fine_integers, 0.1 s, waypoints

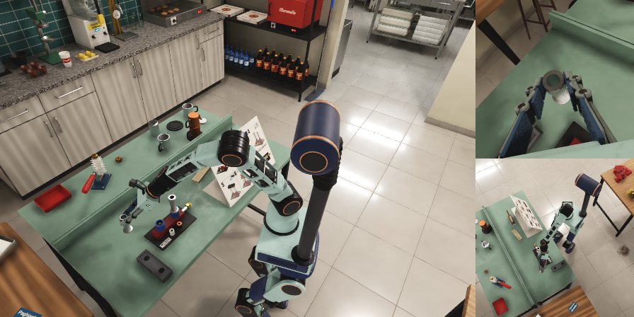R 648 196 171, 63 36 -69, 50 -86 0, 34. Base. Camera -18 810 1199, 22 -72 -66, -96 -30 1
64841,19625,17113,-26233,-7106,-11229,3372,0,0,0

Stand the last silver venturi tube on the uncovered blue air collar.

55531,12854,19849,-26775,-6078,-11344,8,2,1,3
